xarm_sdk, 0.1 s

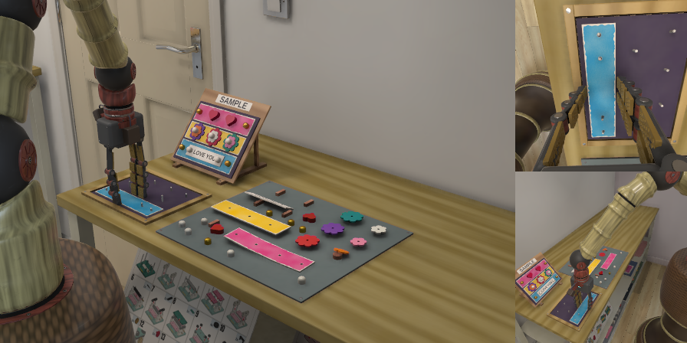R 289 592 23, 0 0 -100, 89 45 0, 50. Base. Camera 83 -966 716, 29 87 -39, 95 -32 -3
arm.set_servo_cartesian([289.3, 591.6, 23.2, -179.9, -0.3, 116.7])
arm.set_gripper_position(325)
base.move(0.0, 0.0, 0.0)

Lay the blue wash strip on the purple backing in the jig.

arm.set_servo_cartesian([290.2, 590.9, 35.9, -180.0, -0.4, 116.7])
arm.set_gripper_position(327)
base.move(-0.1, -0.1, 0.0)
